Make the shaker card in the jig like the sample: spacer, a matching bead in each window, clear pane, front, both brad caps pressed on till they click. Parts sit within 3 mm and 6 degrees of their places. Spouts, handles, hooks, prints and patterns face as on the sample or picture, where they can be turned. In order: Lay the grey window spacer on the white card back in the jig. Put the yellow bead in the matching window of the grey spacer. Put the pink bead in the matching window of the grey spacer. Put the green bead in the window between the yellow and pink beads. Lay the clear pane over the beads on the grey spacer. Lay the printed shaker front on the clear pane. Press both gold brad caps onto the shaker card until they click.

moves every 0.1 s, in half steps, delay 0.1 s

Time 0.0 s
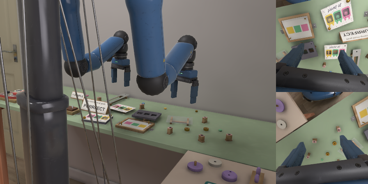C515 R551577531500600500434500575094e514542464 L480578597500600500434500575094e438545534

hold
B502502501
B507506504
B514511508
B521517512
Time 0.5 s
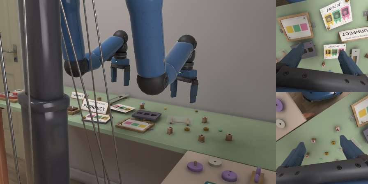C515 R551577533500600500433500574094e515542466 L480577599500600501433500574094e438545536

B527522514
B530525516
B532527518
B533527519
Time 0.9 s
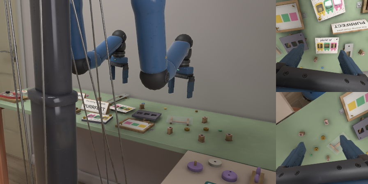C515 R551578554500600500430500571094e517542483 L476578617500600500430500571094e437545549

B532526518
B529524517
B525522515
B520517512
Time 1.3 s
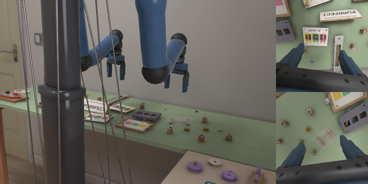C515 R549578577500600500426500567094e519542504 L471578636500600500426500567094e436545566

B514512508
B508506504
hold
hold
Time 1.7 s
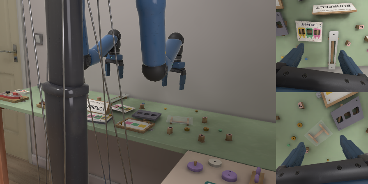C515 R547578587500600499425500566094e519542515 L468578644500600500424500565094e434545575

hold
hold
hold
hold
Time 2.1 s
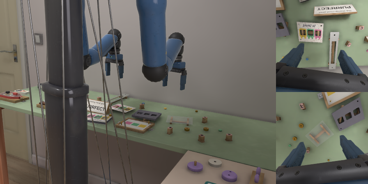C515 R547577585500600500425500566094e519542515 L469577642500600501424500566094e435545574

R501504502 L501504502 B500500500
R499516498e500516500 L499514498e500516500
R501532496e500534500 L499530496e500534500
R499544496e500544500 L499544496e499544498
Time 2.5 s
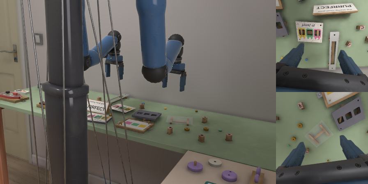C515 R547580586500600500425500566094e519544515 L468580642500600500424500566094e435546574

R501550502e499544498 L500552500e499544498
R501550502e499542498 L501552502e499542498
R501542502e500540500 L501544502e500540500
R500536500e500540500 L500536500e500540500
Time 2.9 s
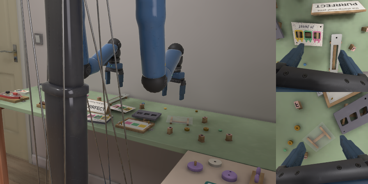C515 R548591585500600500425500566094e519553514 L468591642500600500424500566094e434555574

R499534498e501540502 L499532498e501540502
R499526498e501540504 L499526498e501540504
L500512500
hold
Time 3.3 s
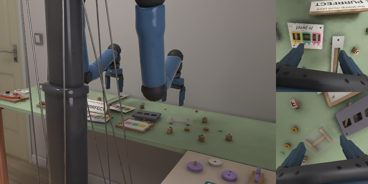C515 R547598585500600500425500566094e519562514 L468598642500600500424500566094e434564574

hold
hold
hold
R498502501500494500490 L505502494500506500490
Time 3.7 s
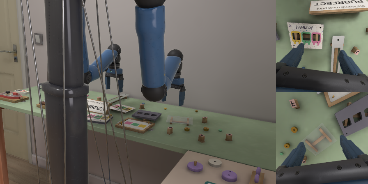C515 R547598585500600500425500566094e519563515 L468598642500600500424500566094e435565574

R496504501500488500500 L509504489500512500500
R497506503500478500500 L515506481500518500500
R495508504500470500500 L520508475500526500500
R493506504500466500500 L525510470500532500500
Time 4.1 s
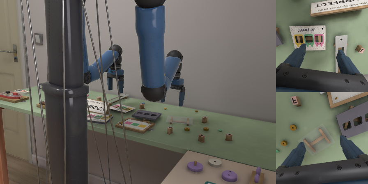C515 R547599586500600500417500556091e519563515 L471599639500600500432500573084e434565573

R493506504500464500500 L526512467500534500500
R493508506500464500500 L526512467500534500500
R493510504500464500500 L526512469500534500500
R493508504500464500500 L528512469500534500500
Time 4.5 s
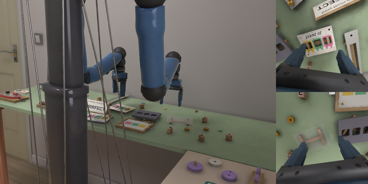C515 R545600587500600500405500531084e519563515 L477602632500600501453499588084e433565570

R493508504500464500500 L528512467500534500500
R493508506500464500500 L526510467500534500500
R493508504500464500500 L526510467498534499500
R493508504500464500500 L526512467498534499500
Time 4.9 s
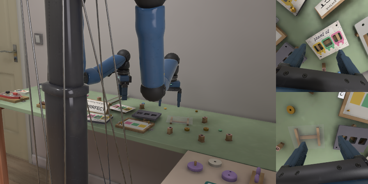C515 R544602588500600500400500504084e518563515 L483604625500600501478499598084e432565567

R493508504500464500500 L526512469500534500500
R493508506500464500500 L528512469500534500500
R493508506501464502500 L528510469500534500500
R491508505501464502500 L526510467500534500500
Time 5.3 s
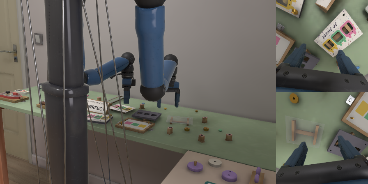C515 R542604589500600499403500476084e518563515 L489607618500600500504500600084e431565566

R491508505502464499500 L526512467499534498500
R493508504502464499500 L525512470499532498500
R493506504500464500500 L523508472500528500500
R493506504500464500500 L517506480500522500500
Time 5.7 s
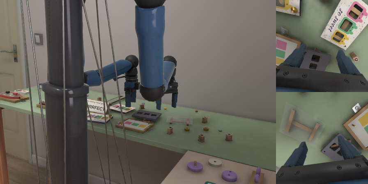C515 R540606590500600500414500450084e518563515 L495609612500600500529500596084e431565565

R493508506500464500500 L511504488500514500500
R493510504500464500500 L507502494
R493508504500462500500
R493508504500462500500
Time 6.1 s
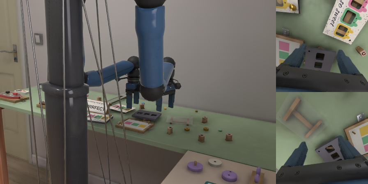C515 R539608591500600500431500428084e517562516 L497610609500600501537500593084e431565566

R493506506500464500500
R493506504500466500500
R493508504500470500500
R495506504500476500500
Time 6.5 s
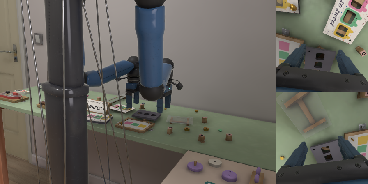C515 R537610593500600500453500412084e517562516 L497610609500600500537500593084e431565566

R497502503502484499500
hold
R499500498500498500500
hold
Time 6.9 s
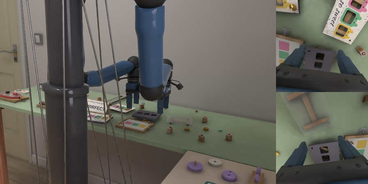C515 R537610593500600500462500407084e517562516 L497610609500600500537500593084e431565566

R500500500
R501502502 L500502500
R499508502 L498510501
R497518503 L496520501
R497532503 L497530503
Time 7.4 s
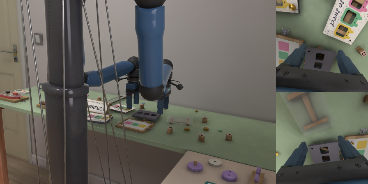C515 R537611593500600500463500407084e517562516 L497611609500600500537500593084e431565565

R497540503 L497538503
R497534503 L496536501
R498524501 L500526500
R496512501 L504512499
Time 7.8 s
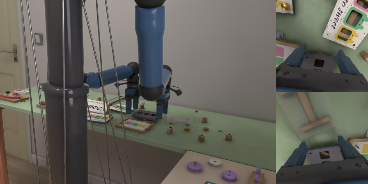C515 R536619594500600500463500407084e517562516 L496619610500600500537500593084e430565565

R492504502 L507502496
R491498505 L507498496
L506498498
R496490501 L506490498
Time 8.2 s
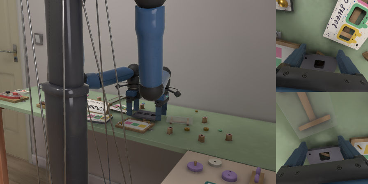C515 R535620594500600500463500407084e516562517 L497620609500600501537500593084e431565565

R496480499 L503480497
R492466494 L502464491
R487456483 L496456480
R473466456501504502500 L483466457499504498500
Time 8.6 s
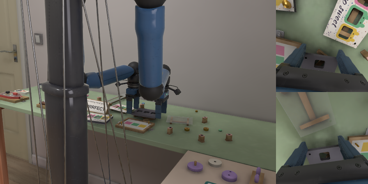C515 R535616594501600500463500407084e516562516 L497616609499600501537500593084e431565565

R458484429501506502500 L470484434498508499500
R452494414501508502500 L464494421498508499500
R451496412501508502500 L466496418499508498500
R455498417501508502500 L468498426499508498500
